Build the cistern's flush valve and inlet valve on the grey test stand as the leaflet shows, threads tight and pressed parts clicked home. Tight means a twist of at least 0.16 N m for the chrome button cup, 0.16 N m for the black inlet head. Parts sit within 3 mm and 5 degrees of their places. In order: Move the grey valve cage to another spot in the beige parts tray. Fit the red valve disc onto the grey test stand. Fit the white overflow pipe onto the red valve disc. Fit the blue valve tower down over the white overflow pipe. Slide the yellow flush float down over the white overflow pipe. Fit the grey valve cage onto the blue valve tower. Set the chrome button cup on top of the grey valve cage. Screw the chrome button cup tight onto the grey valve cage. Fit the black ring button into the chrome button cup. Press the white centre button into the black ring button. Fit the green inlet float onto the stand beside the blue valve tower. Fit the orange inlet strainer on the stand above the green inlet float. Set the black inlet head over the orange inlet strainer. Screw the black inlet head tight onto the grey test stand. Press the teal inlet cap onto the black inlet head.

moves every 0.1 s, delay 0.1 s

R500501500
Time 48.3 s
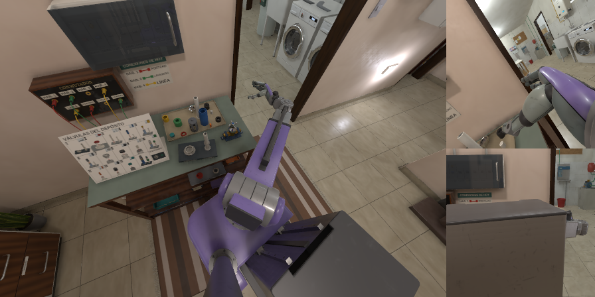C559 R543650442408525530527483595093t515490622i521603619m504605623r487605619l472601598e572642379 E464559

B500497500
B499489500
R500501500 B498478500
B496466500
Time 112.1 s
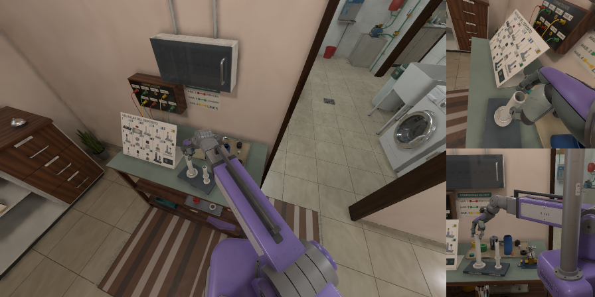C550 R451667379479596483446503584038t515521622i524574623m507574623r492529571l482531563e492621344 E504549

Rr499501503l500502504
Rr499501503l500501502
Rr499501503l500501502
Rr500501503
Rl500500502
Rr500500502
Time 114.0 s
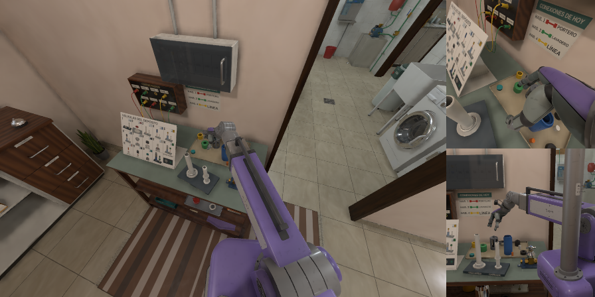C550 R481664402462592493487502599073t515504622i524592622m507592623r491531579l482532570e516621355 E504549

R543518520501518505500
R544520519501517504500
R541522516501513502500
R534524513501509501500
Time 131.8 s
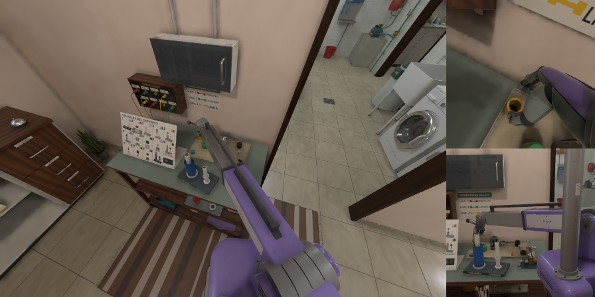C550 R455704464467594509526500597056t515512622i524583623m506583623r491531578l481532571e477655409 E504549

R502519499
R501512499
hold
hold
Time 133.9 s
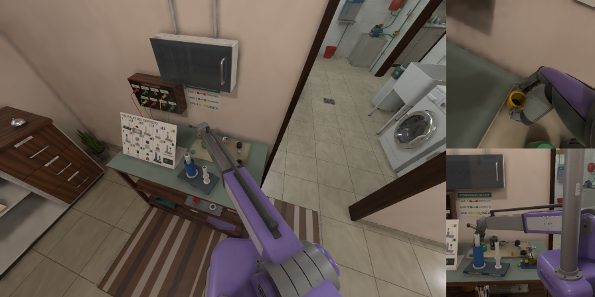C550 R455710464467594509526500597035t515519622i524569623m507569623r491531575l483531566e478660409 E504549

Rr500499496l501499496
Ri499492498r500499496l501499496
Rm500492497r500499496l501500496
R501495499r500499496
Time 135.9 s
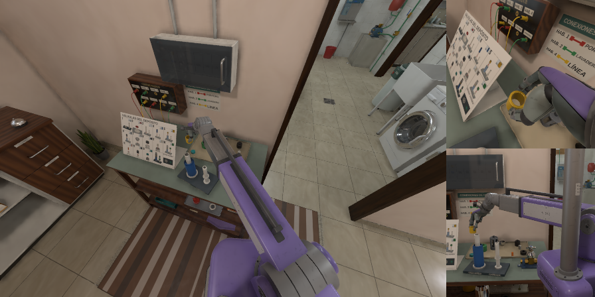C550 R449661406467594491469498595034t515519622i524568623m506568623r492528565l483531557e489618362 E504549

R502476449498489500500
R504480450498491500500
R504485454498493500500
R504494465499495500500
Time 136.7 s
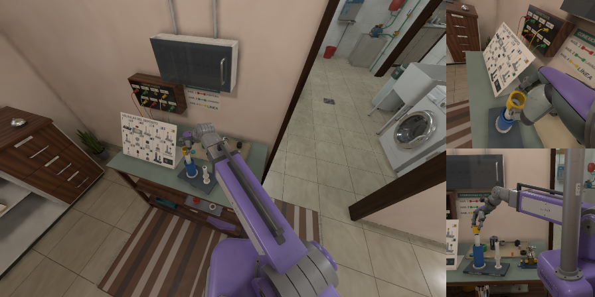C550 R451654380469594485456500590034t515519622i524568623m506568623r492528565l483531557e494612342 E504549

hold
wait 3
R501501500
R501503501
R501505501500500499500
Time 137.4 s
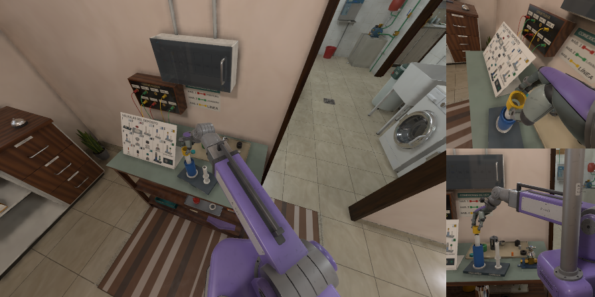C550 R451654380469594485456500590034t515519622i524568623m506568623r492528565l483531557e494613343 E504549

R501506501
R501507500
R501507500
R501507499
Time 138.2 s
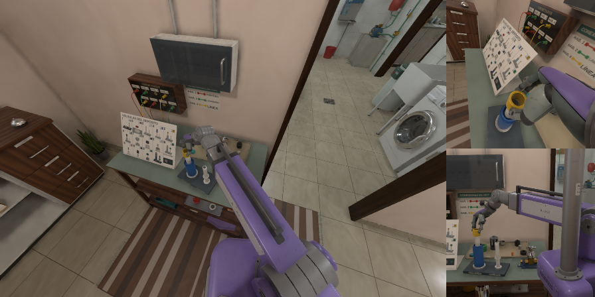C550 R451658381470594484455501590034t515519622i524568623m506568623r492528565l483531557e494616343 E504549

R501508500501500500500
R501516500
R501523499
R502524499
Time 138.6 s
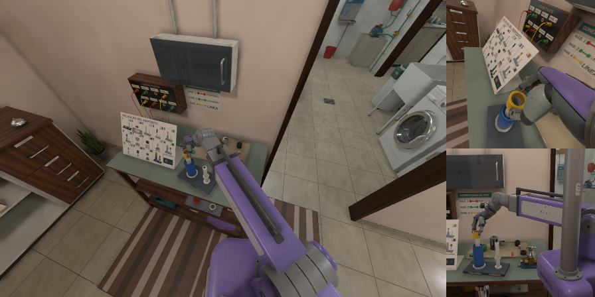C550 R451664381470594485455500590034t515519622i524568623m506568623r492528565l483531557e494620343 E504549

R502523499
R501519500
R501512499
hold
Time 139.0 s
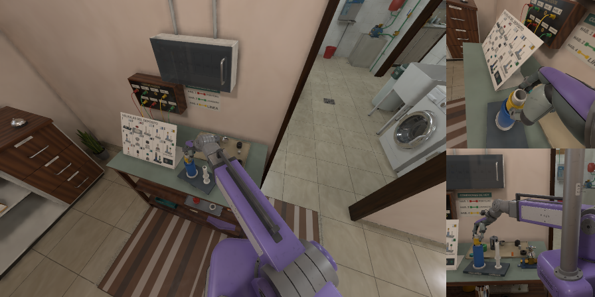C550 R451671381470594485455500590034t515519622i524568623m506568623r492528565l483531557e494626343 E504549

R501501499
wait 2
R501501500
R501503500
R500505500
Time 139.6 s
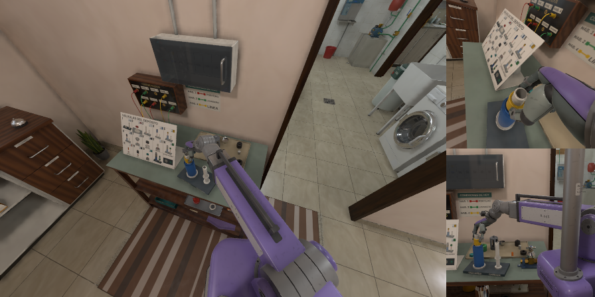C550 R451672381470594485455500590034t515519622i524568623m506568623r492528565l483531557e494627343 E504549

R500506500
R501506500
R501506499
R501504499
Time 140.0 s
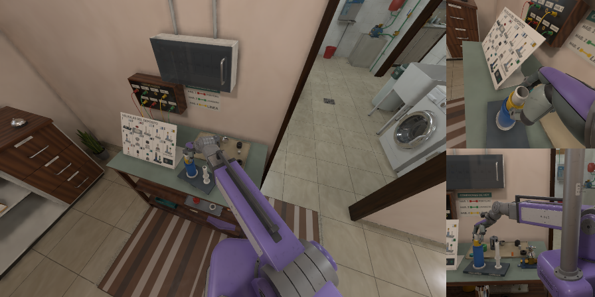C550 R451674381470594485455500590034t515519622i524568623m506568623r492528565l483531557e494628343 E504549

hold
hold
Rt500511498i499495499m500494498
Rt500503500i500499500m500498500r500500499
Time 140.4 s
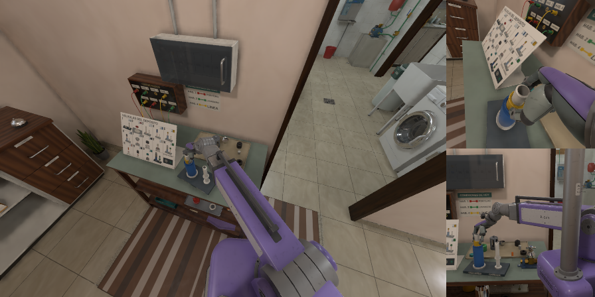C550 R451675381470594485455500590034t515519622i524568623m506568623r492528565l483531557e494629343 E504549

Rt500499500i500501500m500501500r500501500
Rr499500500
Rt500499500i500501500m500501500r500500499
Ri500501500m500501500r500500499
Rt500497500i500503500m500504500
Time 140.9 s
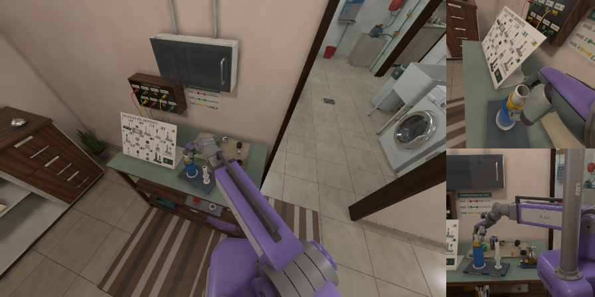C550 R451674381470594485455500590038t515517623i524570623m506570623r492528565l483531557e494629343 E504549

Rt500495500i500508500m500509500r500500503l500500502
Rt500495499i500510499m500509499r500501506l500500508
Rt500498499l500500506
Rt500501500i500504500l500501509
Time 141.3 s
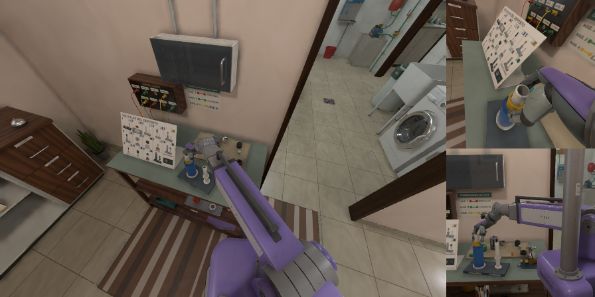C550 R451675381470594485455500590052t515512622i524578623m506579623r492529570l483531561e494629343 E504549

Rt500502500m500501500r500501503
Rr500501503l500501506
Rr499501503
Rr499501503
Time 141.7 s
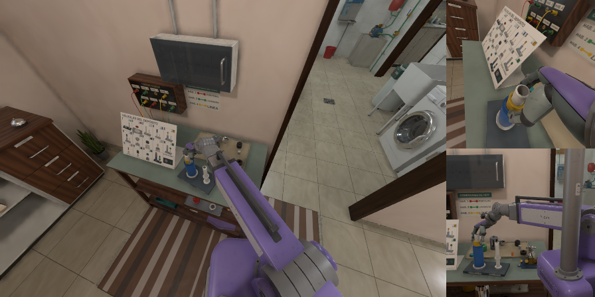C550 R451675381470594485455500590052t515514622i524581623m506581623r492531576l482531569e494629343 E504549

Rl500501502
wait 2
R501492500
R501478500i500501500
R502464502t500503500i500498500m500497500
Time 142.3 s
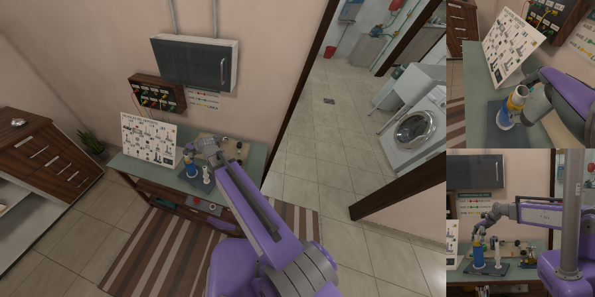C550 R451672381470594485456500590052t515514622i524581623m506581623r491531578l481532570e494625343 E504549

R503455506t500507500i500494500m500493500
R508461519502501499500t500510500i500491500m500495500
R515477536505502498500i500496500m500495500
R520495545510504499500i500496500m500495500
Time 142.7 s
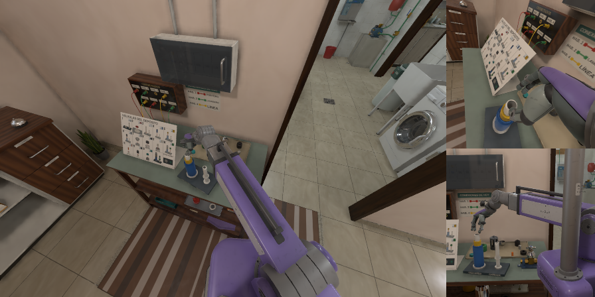C550 R453656386471595487456499590038t515522622i524574623m506575623r491531578l481532570e495614349 E504549

R521505544515504501500t500498500i500495500m500497500
R523511542518505501500t500503498i499493499m500495499r500499497l501500498
R525514542518507500500t500499500i500499500m500501500r501500500l501500501
R527518544516508497500t500501500m500500501r500500501
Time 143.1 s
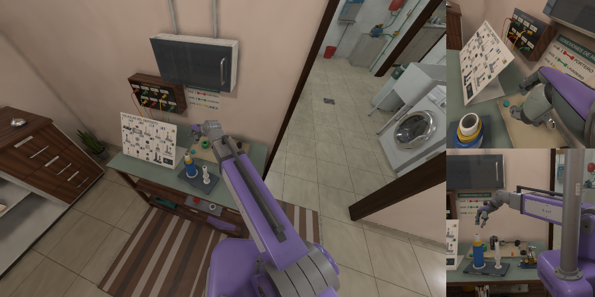C550 R461658405470595508462481590029t516524621i523568623m506570622r491531577l482532569e501620355 E504549

R528520545513509495500m500501501r500500501
R529521544507509493500
R529522543500508490500
R528522539492507489500
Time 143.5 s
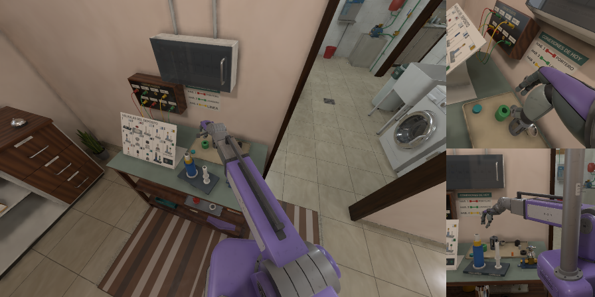C550 R472666424479595524470471591032t515524622i524570623m506571623r491531579l482532571e503628367 E504549

R525521535487505488500
R524521531485504489500
R523523529486503491500
R518524522490502494500
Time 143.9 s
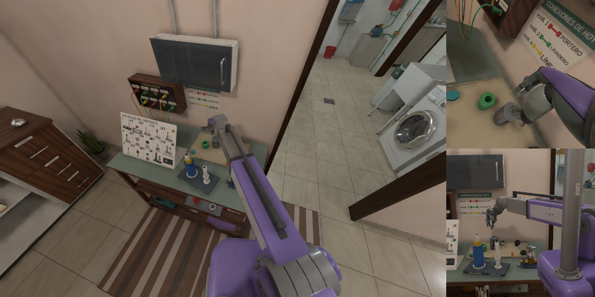C550 R482675438495600507474492596031t515524622i524571623m506571623r491531579l482532571e504628387 E504549

R511523513495501497500
R505517504
hold
hold
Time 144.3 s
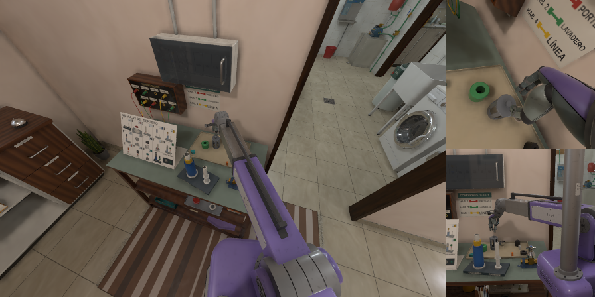C550 R486683443499600500475500597031t515524622i524571623m506571623r491531579l482532571e505633393 E504549

hold
hold
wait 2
R501512499500500499500
R501523499
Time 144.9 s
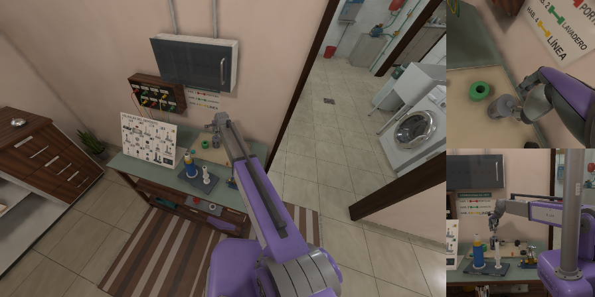C550 R486683443499600500475499597031t515524622i524571623m506571623r491531579l482532571e505634393 E504549

R501525499
R501519498
R501512498
hold
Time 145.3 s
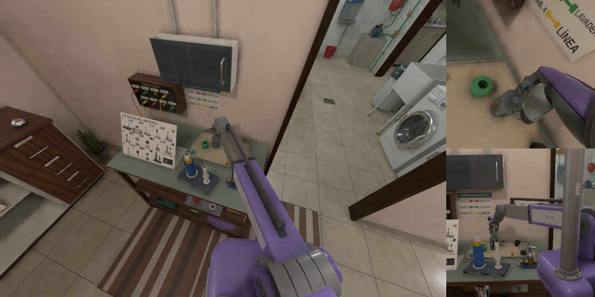C550 R487692443500600500475500597031t515524622i524571623m506571623r491531579l482532571e504641393 E504549

hold
Rt500503501i500495500m500496500
Rt500505501i500493500m500494500
Rt500505500i500493499
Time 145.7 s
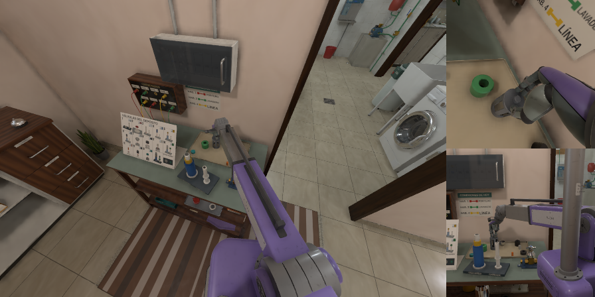C550 R486692443500600500475500597027t515525622i524567623m506567623r491531579l482532571e504641393 E504549

Rt500506500i500493499m500494500
Rt500507499i500495499m500494500
R500502500500500500500m500494500
Rt500506500m500494500
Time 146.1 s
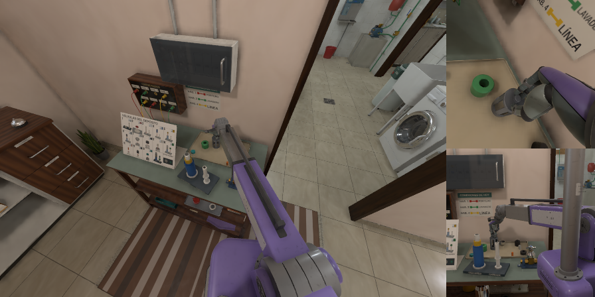C550 R486692443500600500475500597016t515529622i524560622m506560623r491531579l482532571e504641393 E504549

Rt500506500i500503501m500494500
Rt500507499m500499499
Rt500509499
Rt500507499
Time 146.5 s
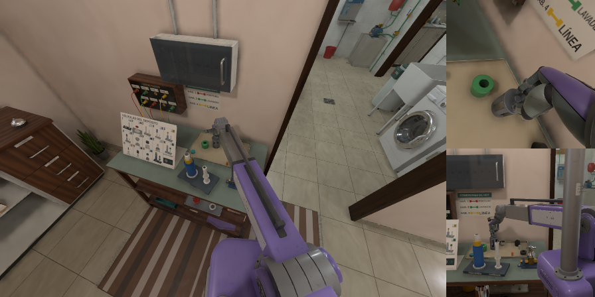C550 R486692443501600500475500597013t515533623i524563623m506559623r491531579l482532571e504641393 E504549

Rt500507499
Rt500503499i500498500
Rt501506497i499496499m500495498r500500498l500500499
Rt501510496i499494499m500493497r500499496l501500497
Rt501513495i499494499m500492497l502499496
Rr500499496l502500496
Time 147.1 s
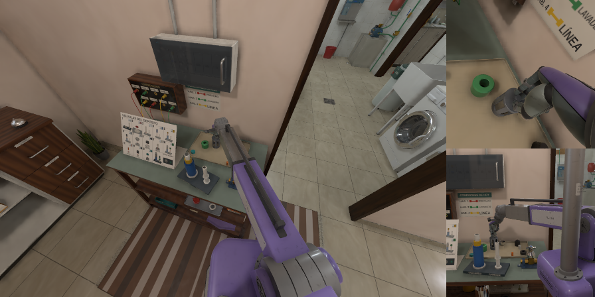C550 R486692443500600500475500597009t515536622i524560622m506559623r491531576l482532569e504641393 E504549

Rr500499496l502500496
Rr500499496l501499496
Rr500499496l501499496
Rr500499496l501499496
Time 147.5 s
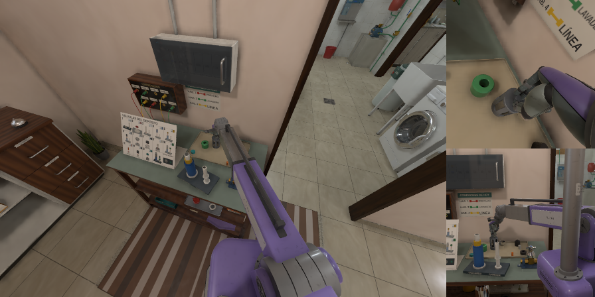C550 R486693443500600500475500597008t515536622i524560622m507558623r492530572l483531563e504641393 E504549

R501500499r500499496l501500497
R501491499m499493497r500499496l500500497
R500479498501500500500r500499496
R497466494506499502500
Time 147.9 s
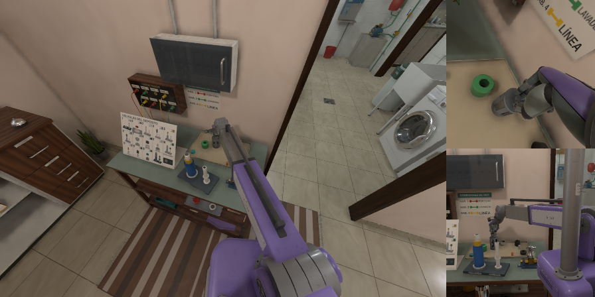C550 R486690443501600500475500597008t515536622i524560622m506558623r492528568l483530559e504637392 E504549

R494460488511498503500r500500497l500501499
R491461483516497505500
R488465480518497505500
R484466475518496506500r500501497
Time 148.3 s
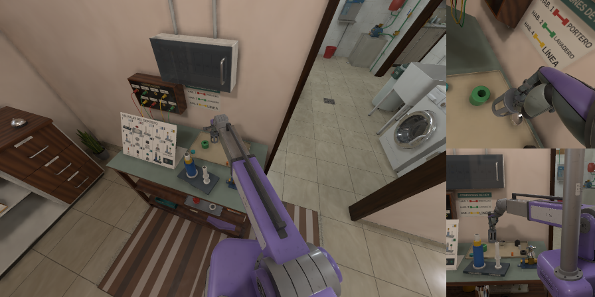C550 R483675439495599516472483595008t515536622i524560622m506558623r492528565l483531557e505630379 E504549

R480465470516495505500
R478464466509494503500
R476465464503494501500
R475465462500493500500
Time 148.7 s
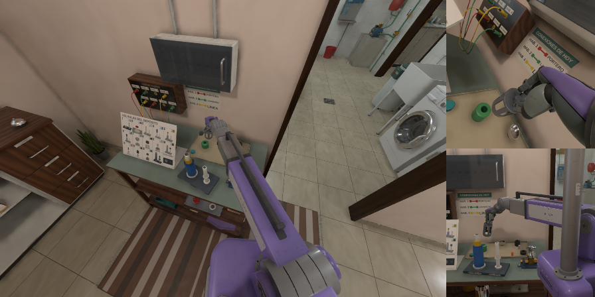C550 R474660427489594533467465588008t515536622i524560622m506558623r492529564l483531557e502622362 E504549

R475467460499492500500
R476469458498492500500
R476471456497493499500
R477473456493493497500
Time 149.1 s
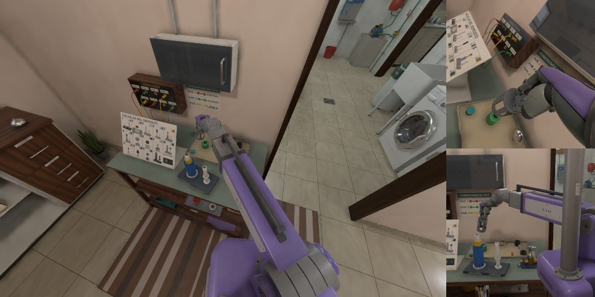C550 R464647411486594531458466584008t515536622i524560622m506558623r492529564l483531557e497611349 E504549

R478475457488494495500
R480477459484495493500
R481481461483496492500
R484485462485496492500
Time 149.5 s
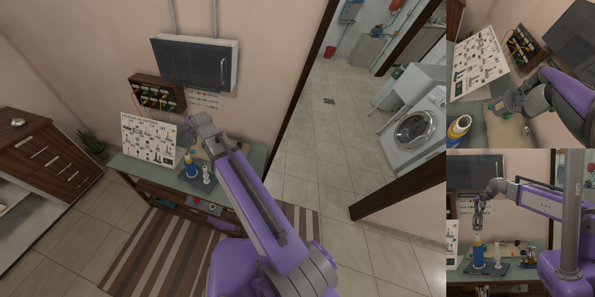C550 R456637393492599514450484585008t515536622i524560622m506558623r492529564l483531557e489597343 E504549

R486491463488497493500
R491501473493498496500
R495510486
R499510495498500500500
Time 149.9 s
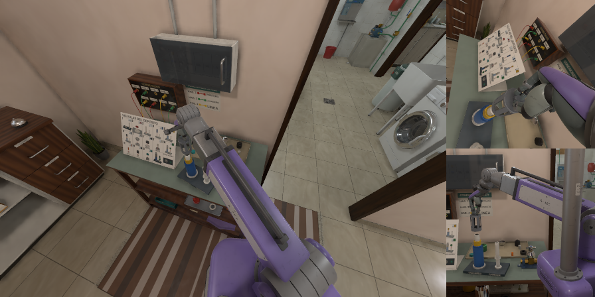C550 R451635380500600501446499584008t515536622i524560622m506558623r492529564l483531557e484594338 E504549

hold
hold
hold
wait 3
R502507500499500500500t500511496
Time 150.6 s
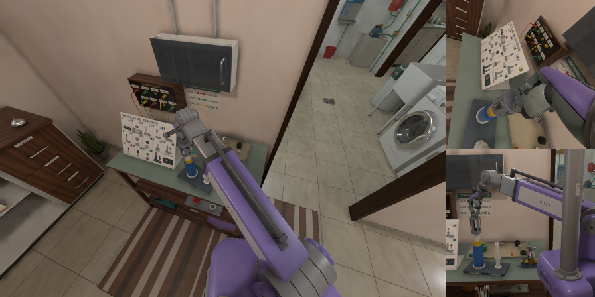C550 R451637379500600500446500584008t515536622i524560622m506558623r492529564l483531557e483594338 E504549

R502514500499500499500
R502520500
R502523499
R502523499
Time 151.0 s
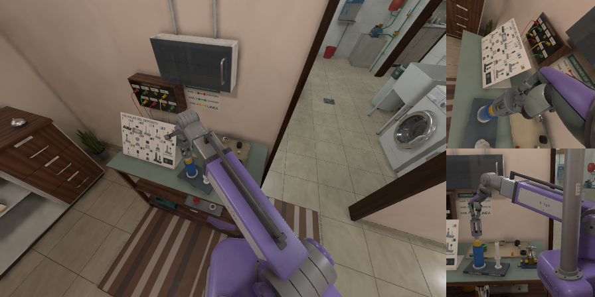C550 R451643379501600499446501584008t515536622i524560622m506558623r492529564l483531557e483600338 E504549

R501523499
R501520500
R501517500
R501510500
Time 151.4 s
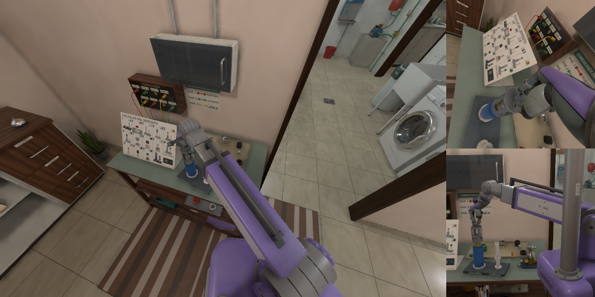C550 R451651379501600499446501584008t515536622i524560622m506558623r492529564l483531557e484607338 E504549

R501504499
hold
hold
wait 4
R501502499
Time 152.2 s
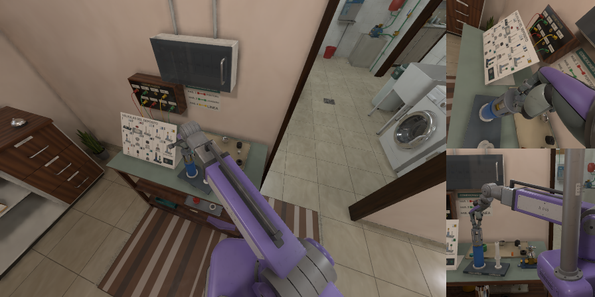C550 R451653379501600499446501584008t515536622i524560622m506558623r492529564l483531557e484608338 E504549

R501503499500500501500
R501505499
R501506500500500501500
R501506500
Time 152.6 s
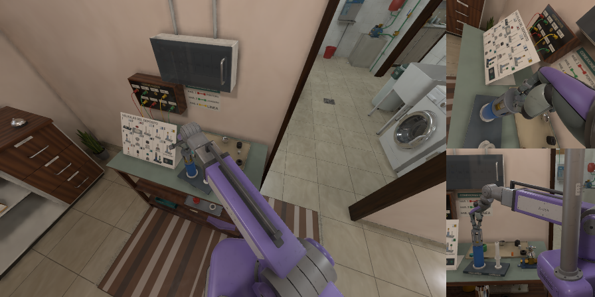C550 R451655379500600499446501584008t515536622i524560622m506558623r492529564l483531557e484609338 E504549

R501506500
R501506499
R501507499
hold
